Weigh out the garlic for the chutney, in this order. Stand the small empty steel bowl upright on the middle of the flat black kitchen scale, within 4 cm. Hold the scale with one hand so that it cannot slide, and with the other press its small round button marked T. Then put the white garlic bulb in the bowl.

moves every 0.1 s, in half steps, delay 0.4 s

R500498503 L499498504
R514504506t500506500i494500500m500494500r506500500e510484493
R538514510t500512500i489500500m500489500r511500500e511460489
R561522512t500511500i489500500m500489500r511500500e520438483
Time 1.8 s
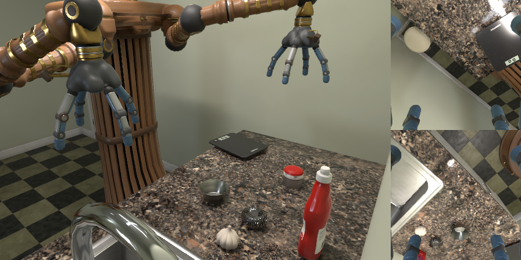C522 R438562412500600500563500577195t500390679i609500679m500609679r391500679e349535446 L599547509500600500437500423195t500610679i610500679m500390679r390500679e499494533

R578528515t500509500i489500500m500489500r511500500e537424477 L501500504
R588534516t500506500i489500500m500489500r511500500e551428474
R592534518t500505500i489500500m500489500r511500500e566462473
R592534518t500505500i489500500m500489500r511500500e573502474
R593536516t500507500i489500500m500489500r511500500
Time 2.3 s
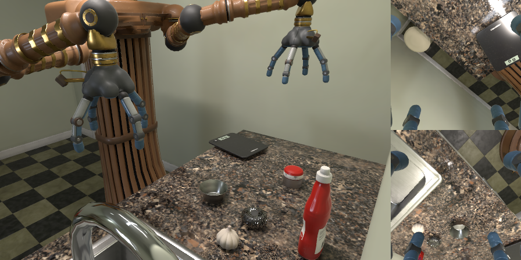C522 R448567413499600500563500577176t500402679i598500679m500598679r402500679e352527444 L599547509500600500437500423195t500610679i610500679m500390679r390500679e499494533

R593538516t500508500i489500500m500489500r511500500
R593536516t500508500i489500500m500489500r511500500
R592536518t500508500i489500500m500489500r511500500e590518485
R592536518t500509500i489500500m500489500r511500500e589518489
R592538518t500509500i495500500m500495500r505500500e588522494
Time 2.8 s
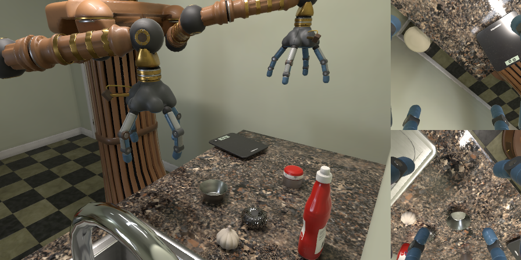C522 R473577417499600501564500577150t500412679i581500679m500581679r419500679e370519438 L599547509500600500437500423195t500610679i610500679m500390679r390500679e499494533

R589544518t500509500i495500500m500495500r505500500e586524498
R581544515t500509500i496500500m500496500r504500500
R568546514t500500499i497500499m500497499r503500499
R548548511t500503500i491500499m500491499r509500499
R524548507t500503500i499500500m500499500r501500500
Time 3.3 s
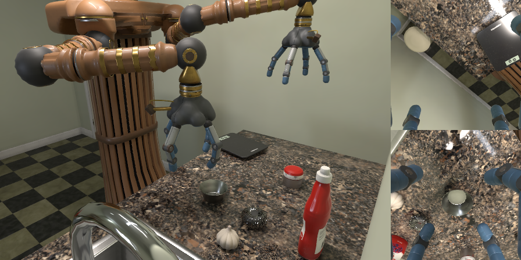C522 R499588421499600501563500577122t500426679i568500679m500568679r432500679e393523434 L599547510500600500437500423195t500610679i610500679m500390679r390500679e498494533

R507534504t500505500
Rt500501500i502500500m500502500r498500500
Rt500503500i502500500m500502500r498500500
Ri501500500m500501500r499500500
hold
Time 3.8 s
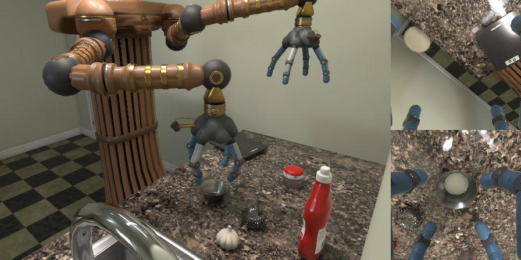C522 R513602424499600501563500577109t500433679i561500679m500561679r439500679e409530435 L599547509500600500437500423195t500610679i610500679m500390679r390500679e498493532

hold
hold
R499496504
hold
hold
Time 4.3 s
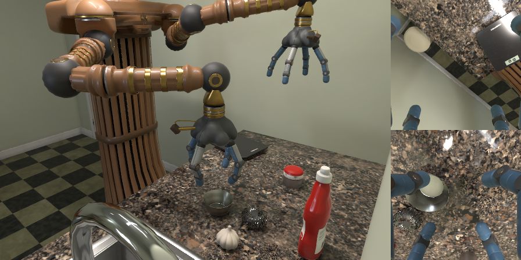C522 R513603424500600500563500577108t500436679i563500679m500563679r437500679e408532436 L599547510500600500437500423195t500610679i610500679m500390679r390500679e498493532

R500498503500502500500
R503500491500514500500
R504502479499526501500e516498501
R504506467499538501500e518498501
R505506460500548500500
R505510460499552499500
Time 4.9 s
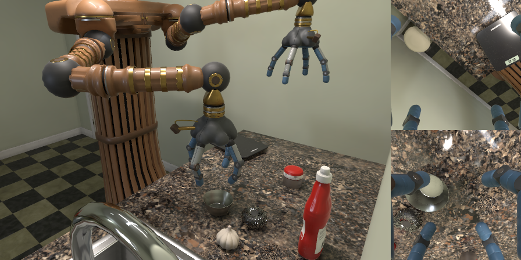C522 R513602424500600500565500576108t500436679i563500679m500563679r436500679e408532436 L599547509500600500437500423195t500610679i610500679m500390679r390500679e498493532

R505516463499548499500
R504536473499530499500
R501554484499514499500e520526505
R500554494
R500538500
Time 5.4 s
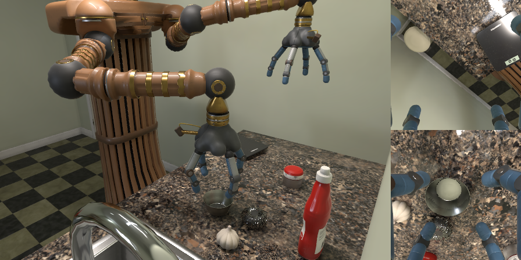C522 R514605413500600500590500543108t500436679i563500679m500563679r436500679e412533436 L599547509500600500437500423195t500610679i610500679m500390679r390500679e498494533

R499520504
hold
hold
hold
Rt500503500i497500500m500497500r503500500
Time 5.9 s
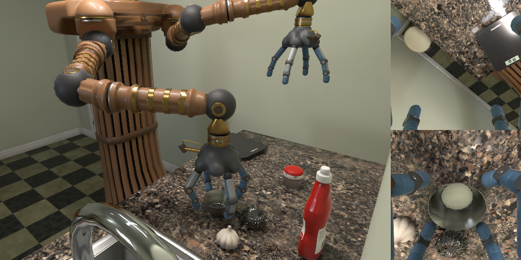C522 R515618409500600500594500533108t500436679i563500679m500563679r436500679e414539437 L599547509500600500437500423195t500610679i610500679m500390679r390500679e498494533

Rt500509500i492500500m500492500r508500500
Rt500512500i488500500m500488500r512500500
Rt500513500i488500500m500488500r512500500
Rt500513500i488500500m500488500r512500500
Rt500507500i488500500m500488500r512500500
Rt500504499i495500499m500494499r505500499
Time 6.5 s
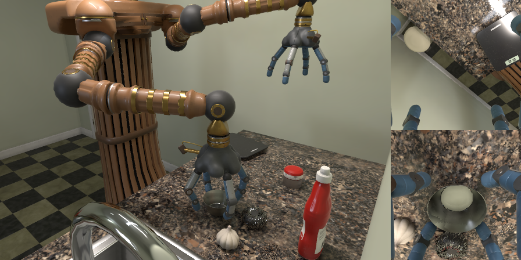C522 R515618409500600500594500534102t500439679i561500679m500561679r439500679e413539437 L599547509500600500437500423195t500610679i610500679m500390679r390500679e498494533

Rt500506497i492500497m500491497r508500497
Rt500510496i488500495m500487495r512500495
Rt500509497
hold
hold
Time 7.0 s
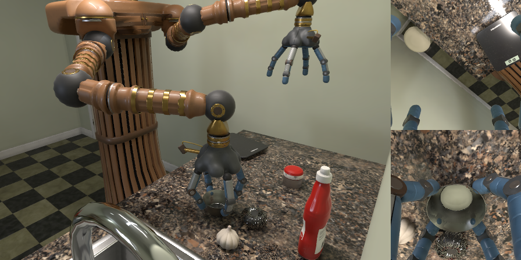C522 R515618409500600500594500534075t500454679i547500679m500548680r453500679e413539437 L599547509500600500437500423195t500610679i610500679m500390679r390500679e498494533

R500470503
R500440503
R499426504e508464494
R499430504e511460494
R500454503e514474497
R500482503e517496500
hold
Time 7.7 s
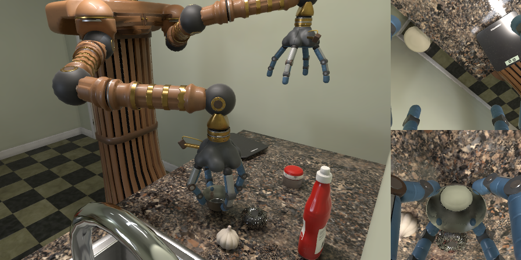C522 R515612409500600500594500534073t500455678i546500678m500547679r454500678e413537437 L599547509500600500437500423195t500610679i610500679m500390679r390500679e498494533

hold
R509498534
R519496566
R528494592e524508504
R533494606e531506505
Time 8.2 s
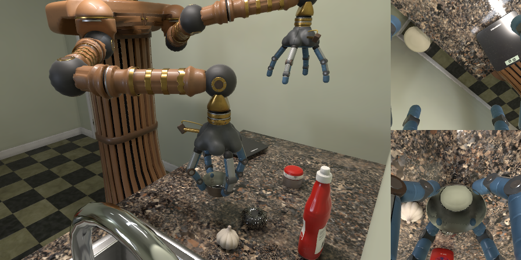C522 R515602409500600500594500534073t500455678i546500678m500547679r454500678e413531436 L599547509500600500437500423195t500610679i610500679m500390679r390500679e498494533

R536496614e538506507
R535496616501500501500e542506508
R535494613e544508510
R536494614e552510512
R535496616e555510515
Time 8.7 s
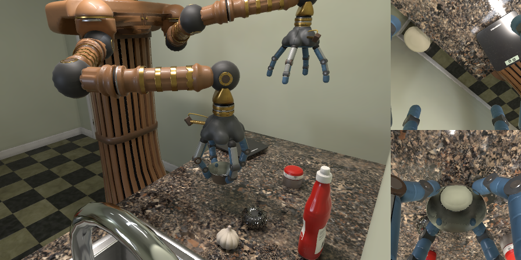C522 R520602427500600499594500534073t500455678i546500678m500547679r454500678e415532437 L599547510500600500437500423195t500610679i610500679m500390679r390500679e498493533

R533496614e557506516
R535496613e564508521
R536496614e567508523
R535496616e567508526
R533496614e572508532
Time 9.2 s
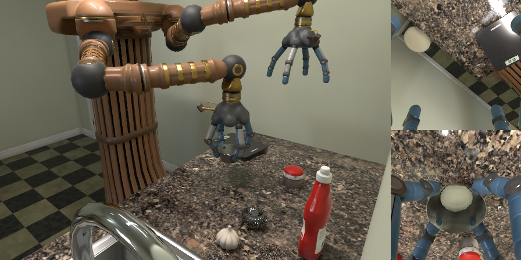C522 R530601459500600499594500533073t500455678i546500678m500547679r454500678e427534439 L599547509500600500437500423195t500610679i610500679m500390679r390500679e498494533

R535498613e572508535
R535500610e574506539
R531508603e565512539
R526516587e554516536
R516530558
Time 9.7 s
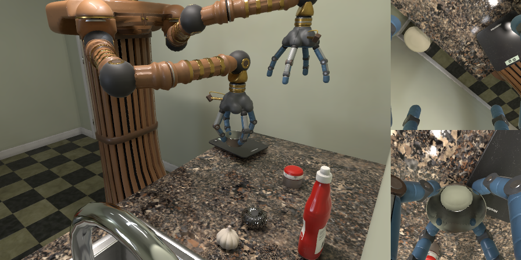C522 R539601490500600500594501533073t500455678i546500678m500547679r454500678e445535446 L599547509500600500437500423195t500610679i610500679m500390679r390500679e498494533

R509536528
R501524510
hold
R499498501
hold
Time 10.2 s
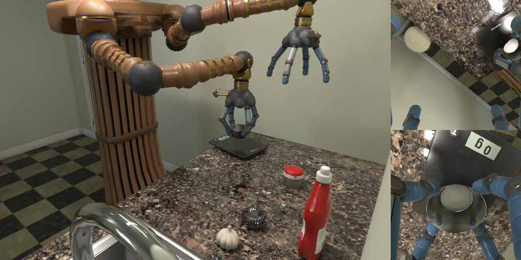C522 R546605514499600500594501533073t500455678i546500678m500547679r454500678e461538456 L599547510500600500437500423195t500610679i610500679m500390679r390500679e498494532

R500500503
R500510503
R499522504
R499524504
R499520504
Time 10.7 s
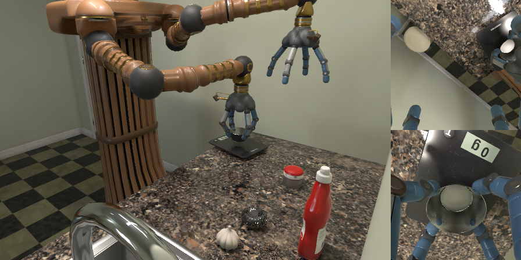C522 R547608515500600500594500534073t500455678i546500678m500547679r454500678e461540457 L599547510500600500437500423195t500610679i610500679m500390679r390500679e498494533

R497510503i489499497m501488496
R497502503
hold
R500498503
Rt500506498i491500497m500491497r508500498
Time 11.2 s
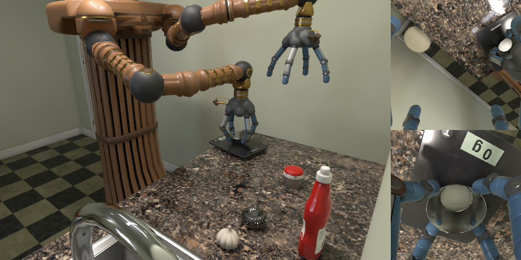C522 R547614516499600500594500534073t500455678i546500678m500547679r454500678e461543457 L599547509500600500437500423195t500610679i610500679m500390679r390500679e498494533

R500496503t500502499i497500499m500497499r503500499
R500494503t500499500i501500500m500501500r499500500
R499492501t500499500i501500500m500501500r499500500
R499492501t500498500i502500500m500502500r498500500
R500492503t500498500i502500500m500502500r498500500
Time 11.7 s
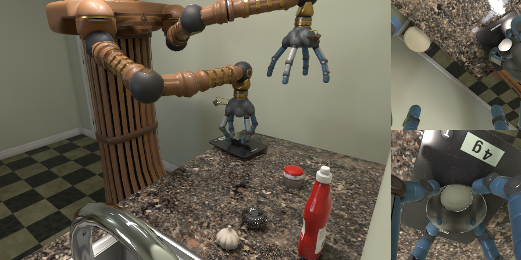C522 R547614516500600500594500534073t500454678i547499678m500547678r454500678e461543457 L599547509500600500437500423195t500610679i610500679m500390679r390500679e498494533

R499486504t500494500i506500500m500505500r494500500 L497502503
R497466503506504494500t500489500i511500500m500510500r489500500e489488489 L482520502500502500500
R493446499514510489500t500485500i515501500m500515500r484500500 L463542500500504500500
R467436490520514483500t500487500i513501500m500514500r486500500 L445564499501508501500
R438436484524516481500 L433576496501508501500
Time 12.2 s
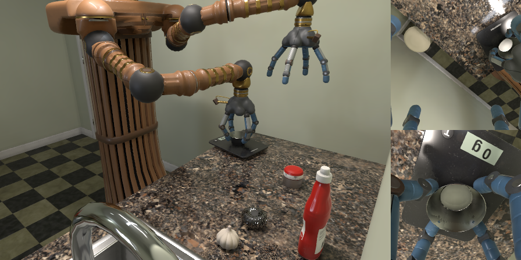C522 R547612516500600500594500534079t500451679i550499679m500550679r451500678e461543457 L599547509500600500437500423195t500610679i610500679m500390679r390500679e498494533

R418456478525518480500t500496500i504500500e368542452 L432578495501508501500
R409478475525518480500e350558462 L436576496501508501500
R409492478527516481500e347570479 L442574499501508501500
R414498480525516483500e346574494 L445570502501508501500
R418502481524514484500 L446568500501508501500
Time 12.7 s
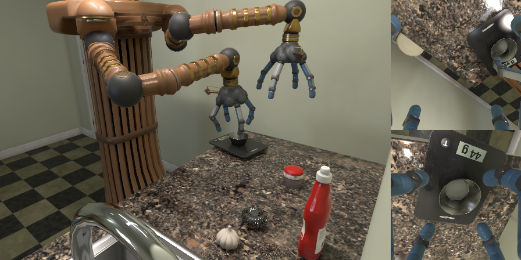C522 R538597513514598515596483521113t500434679i566500679m500566679r434500679e446543448 L587563508499600501433500426195t500610679i610500679m500390679r390500679e486500529

R419504482521514484500 L448564499501508501500
R421504484520514486500 L449564500503506503500
R425502482520512486500 L452560500501506501500
R429502484520512486500e373554558 L453558499501506501500
R433504485517512489500e385546563 L456554499501506501500
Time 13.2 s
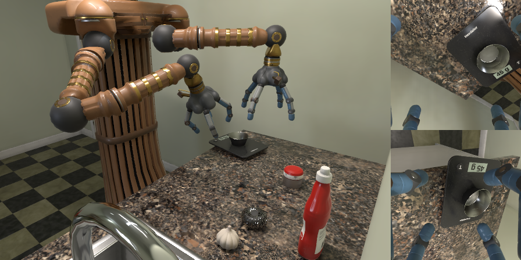C522 R515596507535588533593463500115t500433679i567500679m500567679r433500679e404561443 L571583507498600502427500432195t500610679i610500679m500390679r390500679e471511527

R440502486515510490500e403542564 L460550500500506500500
R458502492513508493500 L469536500500504500500
R479500499506504497500 L486518503
R496500501
hold
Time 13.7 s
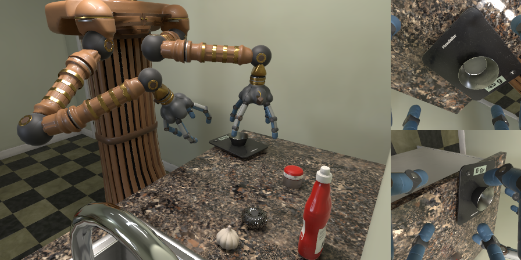C522 R496596501551575542586452481115t500433679i567500679m500567679r433500679e366578457 L558599506497600504423500436195t500610679i610500679m500390679r390500679e460520528

L500498503
hold
hold
R497498503 L497496506
R499498504 L497496506
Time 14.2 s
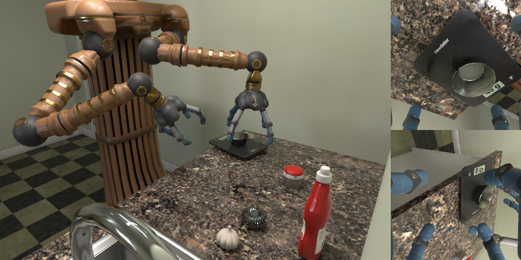C522 R492596500554572544584451477115t500433679i567500679m500567679r433500679e357583464 L555603506497600504422500437195t500610679i610500679m500390679r390500679e456523529

L499496504
hold
hold
hold
Li505500498r495500498
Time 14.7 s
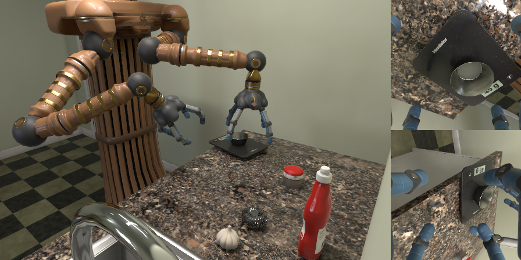C522 R491596500554572544584451477115t500433679i567500679m500567679r433500679e357583464 L554603506497600504422500437195t500610679i610500679m500390679r390500679e456522529

Li517500493r483500493
Li520500490r480500490
Li522500487r478500487
Li516500489r484500489
Li514500490r486500490
Li509500493r491500493
Li507500495r493500495
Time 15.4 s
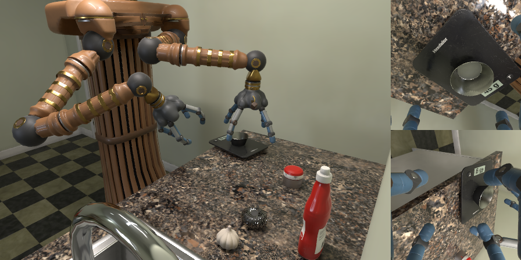C522 R491596500554572544584451477115t500433679i567500679m500567679r433500679e357583464 L554602506497600504422500437195t500610679i626500672m500390679r374500672e456522529

L500502503i504500497r496500497
L501524501i502500498r498500498
L501548501
L501564501i502500498r498500498
L501568501e511546503
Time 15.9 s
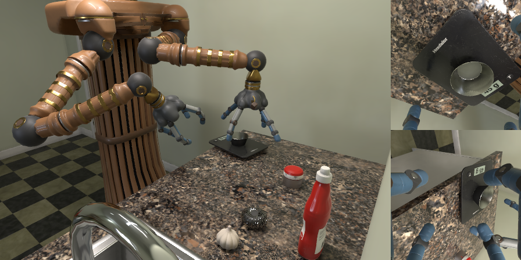C522 R491596500554572544584451477115t500433679i567500679m500567679r433500679e357583464 L554602506497600504422500437195t500610679i645500658m500390679r355500658e456522529

L501556501
L500542503
L499522504
hold
hold
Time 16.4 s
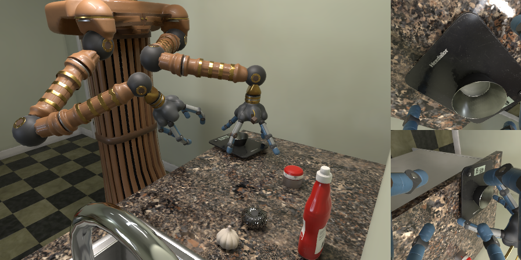C522 R492596500554572543584451477115t500433679i567500679m500567679r433500679e357583464 L555617506497600505422500437195t500610679i643500660m500390679r357500660e457530529

hold
hold
hold
L501500501
L503500503
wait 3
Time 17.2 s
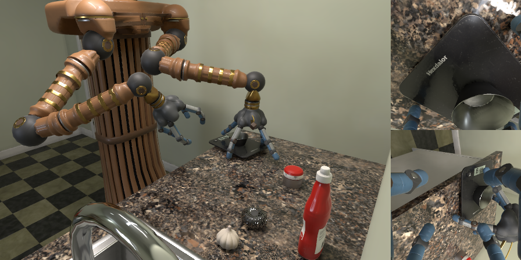C522 R491596500554572544584451477115t500433679i567500679m500567679r433500679e357583465 L555622506497600504422500437195t500610679i644500659m500390679r356500659e458533530

Lt500501498m500504500
Lm500506501
Lt500500499m500507502
Lt500496501m500508502
Lt500495501
hold
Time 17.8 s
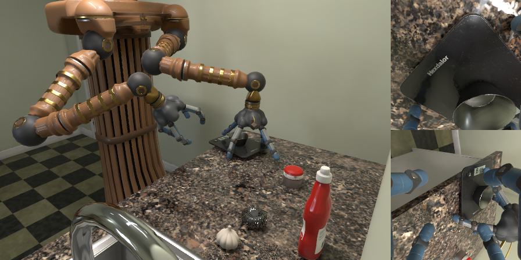C522 R491596500554572544584451477115t500433679i567500679m500567679r433500679e357583465 L555622506497600504422500437195t500610678i644500659m500393679r356500659e458533530

Lt500496500m500504500
Lt500496501m500504500
Lt500495501m500504500
Lt500495501m500504500
Lt500495500m500504500
